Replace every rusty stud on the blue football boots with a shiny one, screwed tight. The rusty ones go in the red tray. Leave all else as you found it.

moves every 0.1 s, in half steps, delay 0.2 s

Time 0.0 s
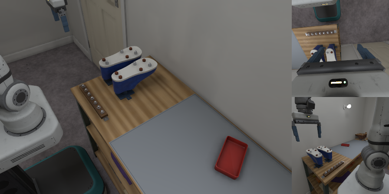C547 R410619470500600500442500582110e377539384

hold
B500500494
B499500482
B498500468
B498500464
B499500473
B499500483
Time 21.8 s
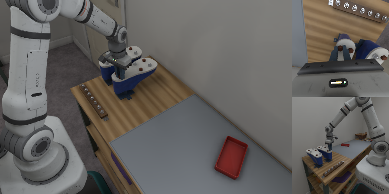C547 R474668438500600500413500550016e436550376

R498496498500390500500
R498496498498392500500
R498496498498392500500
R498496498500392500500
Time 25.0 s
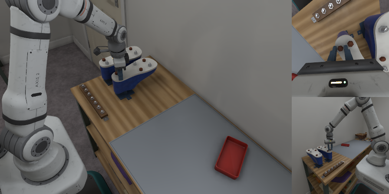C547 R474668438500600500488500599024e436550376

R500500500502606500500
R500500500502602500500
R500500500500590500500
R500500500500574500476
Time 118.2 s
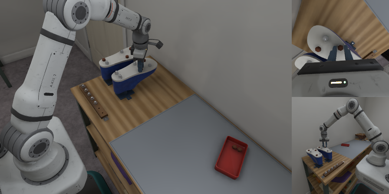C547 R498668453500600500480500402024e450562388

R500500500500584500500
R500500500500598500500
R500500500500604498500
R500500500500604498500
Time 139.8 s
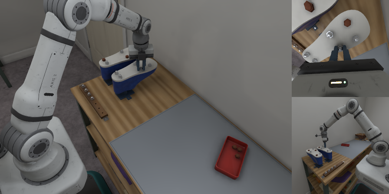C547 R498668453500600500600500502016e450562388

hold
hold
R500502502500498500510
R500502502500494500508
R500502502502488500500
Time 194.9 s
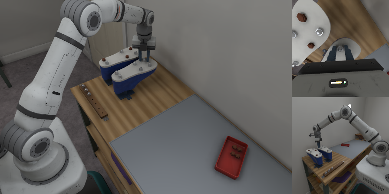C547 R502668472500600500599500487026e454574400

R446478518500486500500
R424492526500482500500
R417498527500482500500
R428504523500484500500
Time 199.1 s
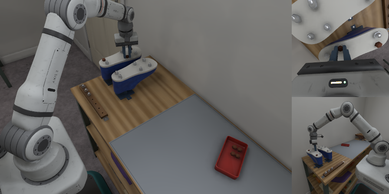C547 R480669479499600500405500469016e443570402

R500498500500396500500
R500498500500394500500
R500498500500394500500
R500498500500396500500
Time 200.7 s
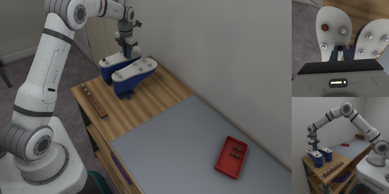C547 R480668479500600500577500436020e443571402

R500500500500538500500
R498500500500560500500
R498500500500582500500
R500500500500598498500
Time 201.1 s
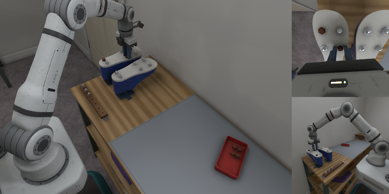C547 R480668479500600500560500420024e443570402

R500500500500604498500
R500500500500606500500
R500500498500606500500
R500500498500604500500
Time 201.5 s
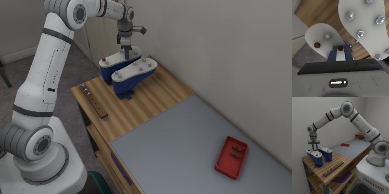C547 R480668479500600500492500400024e443570402

R500500500500604500500
R500500500500606500500
R500500500500606500500
R500500500500604500500
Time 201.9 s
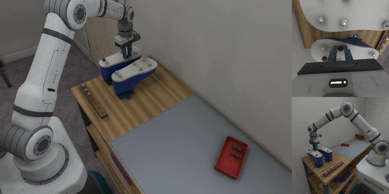C547 R480668479500600500424500435024e443570402

R500500500500604500500
R500500500500606500500
R498498500500606498500
R498498500500604498500
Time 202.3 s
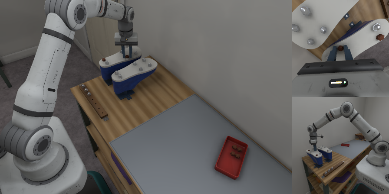C547 R480669479500600500400500508024e443571402

R500500500502604500500
R500500500502606500500
R500500500500606500500
R498500500500602500500
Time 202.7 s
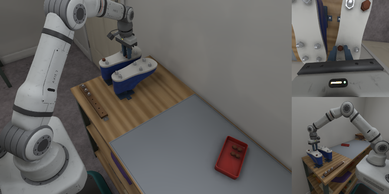C547 R480668479500600500436500576024e443570402

R500500500500590500500
R500498500500574500476
R500500500500546500500
R500500500500518500500
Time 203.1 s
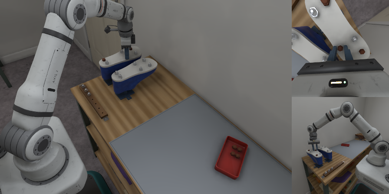C547 R480668479500600500501500600024e443570402

R500500500500496500500
R500500500500474500500
R500498500500438500500
R500498500500408500500
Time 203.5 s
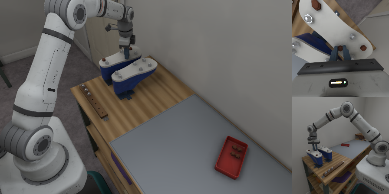C547 R480668479500600500511500599016e443570402

R500498500500394500500
R500498500500392500500
R500498500500392500500
R500498500500390500500
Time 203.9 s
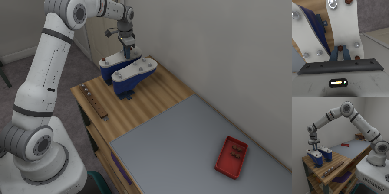C547 R480668479500600500446500584016e443570402

R500498500500390500500
R500498500500390500500
R500498500500392500500
R500498500498392500500
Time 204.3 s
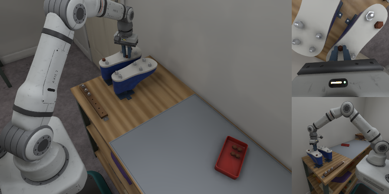C547 R480668479500600500402500518016e443570402

R500498500498390500500
R500498500500390500500
R500498500500392500500
R500498500500392500500
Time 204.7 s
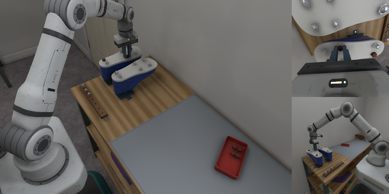C547 R480668479500600500414500449016e443570402

R500498500500390500500
R500498500500390500500
R500498500500390500500
R500498500500390500500
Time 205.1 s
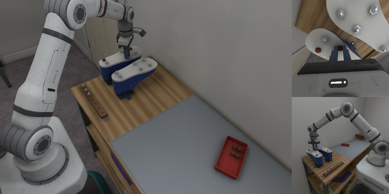C547 R480668479500600500488500401016e443570402

R500498500500392500500
R500498500500398500500
R500498500500436498500
hold
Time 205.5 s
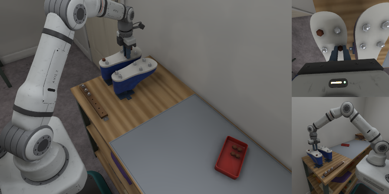C547 R480668479499600500556500417016e443570402

R500498500500496500500
hold
hold
R500498500500502500510
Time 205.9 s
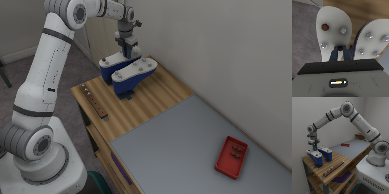C547 R480668479500600500577500436016e443570402

R500498500500506500508
R500498500500512500500
R500498500500520500500
R500500500500538500500
R500500500500562500500
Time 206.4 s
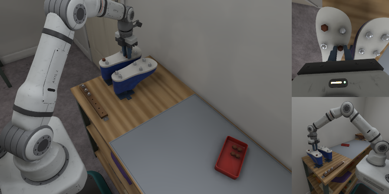C547 R480668479500600500575500434022e443570402

R500500500500586500500
R500500500500602500500
R500500500500608500500
R500500498500610500500
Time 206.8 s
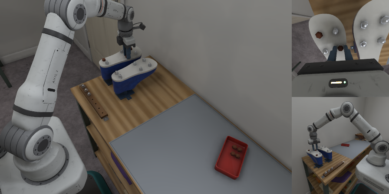C547 R480668479500600500538500408024e443570402

R500500498500612500500
R500500500500612500500
R498500500500610500500
R498500500500610500500
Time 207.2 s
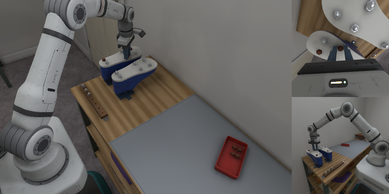C547 R480668479500600500458500409024e443570402

R500500500500612500500
R500500500500612500500
R500500500500612500500
R500498500500608500500
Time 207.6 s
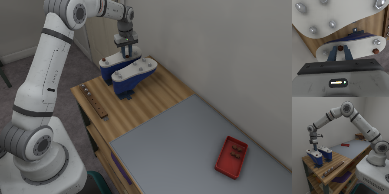C547 R480668479500600501409500459024e443570402

R500500500500594500500
R500500500500574500476
R500500500500546500500
R500498500500520500500
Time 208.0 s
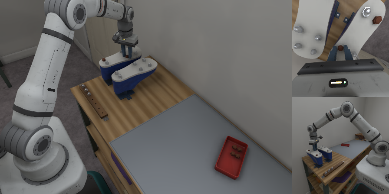C547 R480668479500600500411500545024e443570402

R500498500500496500500
R500498500500474500500
R500498500500442500500
R500496500500414500500
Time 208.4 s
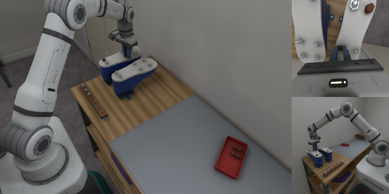C547 R480668479500600500421500561016e443570402

R500496498500400500500
R500496498500398500500
R500496498500398500500
R500496498500400500500
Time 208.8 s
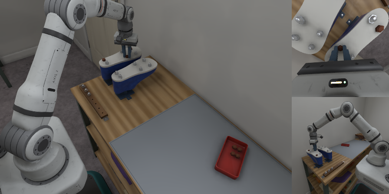C547 R480668479500600500400500509016e443570402

R500494498500400500500
R500494498500398500500
R502494498500398500500
R502494498500398498500
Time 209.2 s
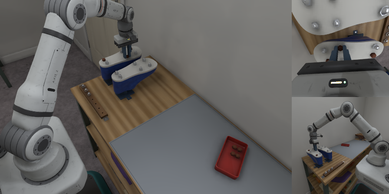C547 R480668479500600500416500446016e443570402

R502494500500398498500
R502492500500398500500
R502492500500400500500
R502492500500400498500
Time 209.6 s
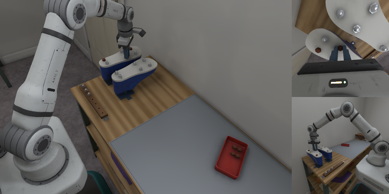C547 R480668479500600500486500401016e443570402

R502492500500398498500
R502492500500404500500
R502492500500440500500
R500498500
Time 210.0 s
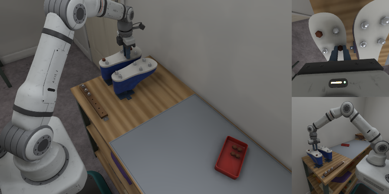C547 R480668479500600500549500413016e443570402

hold
hold
hold
R500476498
R505454493500502500500
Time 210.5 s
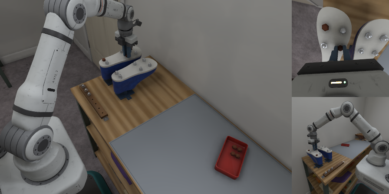C547 R480667479500600500577500436016e443570402

R519456475500508500500
R537476456500514500500
R555492435500518500500
R566496421500522500500
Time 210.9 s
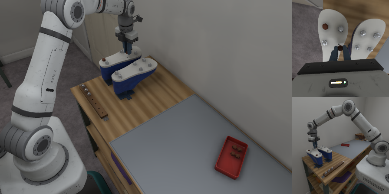C547 R482660477500600500575500434016e443567399

R570498414500524500500
R572500414500524500500
R571502416498522500500
R571504416498522500500
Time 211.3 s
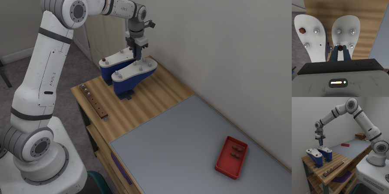C547 R495659461500600500564500423016e448562390

R571506416500524500500
R572510414500524500500
R571514416498524498500
R571518416498524498500
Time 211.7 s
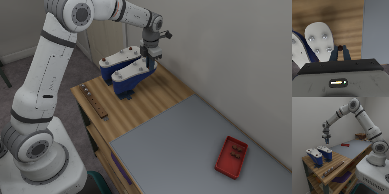C547 R509660445499600500552500414016e454560381

R571520418500522500500
R571522418500522500500
R571522418500524500500
R569520416498524500500
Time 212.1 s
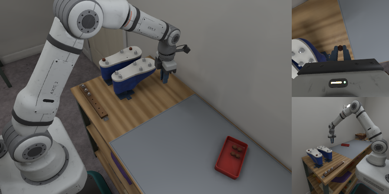C547 R527664425500600500533500406016e461560374

R569520416498522500500
R571520418500522498500
R571522418500524498500
R569522416498524500500
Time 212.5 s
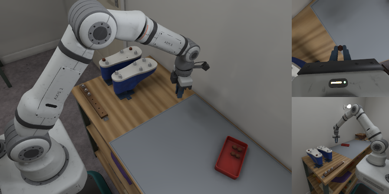C547 R542669407499600500517500401016e470564368

R569522416498524500500
R571520418500524498500
R571520418500524498500
R571520418500522500500
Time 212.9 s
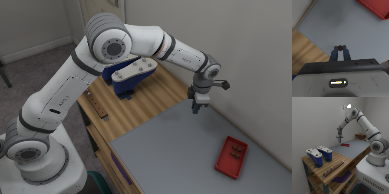C547 R557674389499600500499500400016e480570361

R571522416500522500500
R571522416498524500500
R571520418498524500500
R570520420500522498500
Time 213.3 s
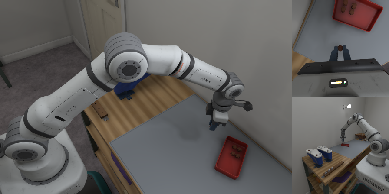C547 R573678370499600501481500402016e491579353

R566522421500522498500
R559522428500520498500
R544528450498514500500
R526532468498508500500
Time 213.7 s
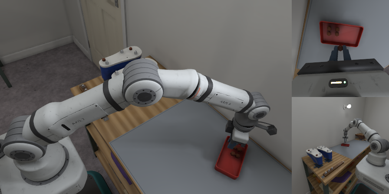C547 R587682355500600500466500406016e501592345

R511522488
hold
R500498500
R500498500
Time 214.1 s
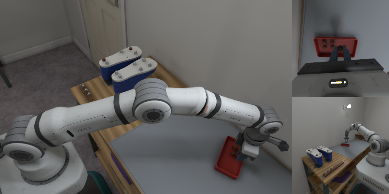C547 R595689345500600500458500409016e506602341

R500502500
R498518500
R498536500
R500544500
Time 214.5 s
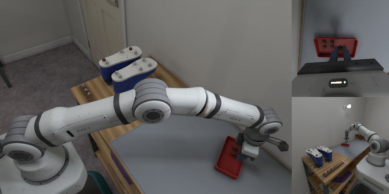C547 R595689345500600500458500409016e506602341

R500542500
R500534500
R500524500
R498516500
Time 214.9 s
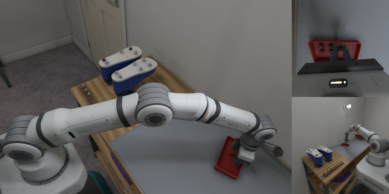C547 R595698345500600500458500409016e507606341

R498508500500502500510
R500502500500502500508
R500502500
hold
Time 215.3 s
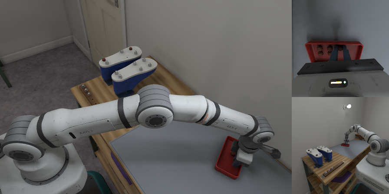C547 R595701345500600500457500410017e508608341

hold
hold
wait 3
R498474500500500500503
R493450503
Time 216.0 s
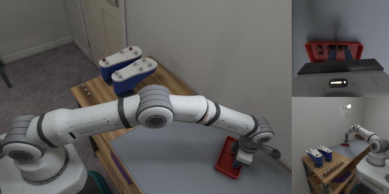C547 R595701345500600500457500410024e508608341

R475448513
R452460527
R429470541
R413474550
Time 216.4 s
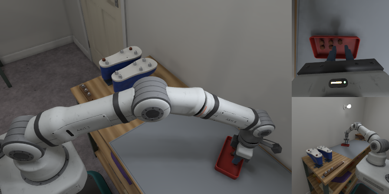C547 R592694346500600500457500410027e505601342

R406476553
R404476555
R404474555
R406474553
